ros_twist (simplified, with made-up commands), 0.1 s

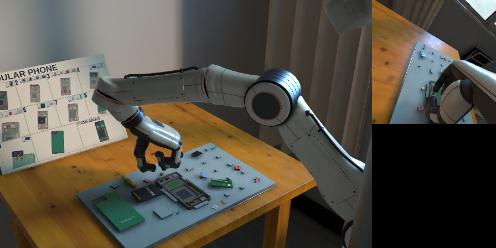R 559 311 796, -1 6 -100, -7 -100 -6, 3, tips 25 49 155, 25 85 157, 9 62 105, -14 57 94, -30 56 84. Camera -494 671 1511, 82 -35 -45, -39 -92 0

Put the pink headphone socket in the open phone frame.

twist: {linear: {x: 0.001, y: 0.053, z: 0.008}, angular: {x: 0.03, y: -0.01, z: 1.23}}
gripper: {position: 0.003}
thumb: {thumb_x: 0.000, thumb_y: 0.000, thumb_z: 0.000}
index: {index_x: 0.000, index_y: 0.000, index_z: 0.000}
middle: {middle_x: 0.000, middle_y: 0.000, middle_z: 0.000}
ring: {ring_x: 0.000, ring_y: 0.000, ring_z: 0.000}
little: {little_x: 0.000, little_y: 0.000, little_z: 0.000}
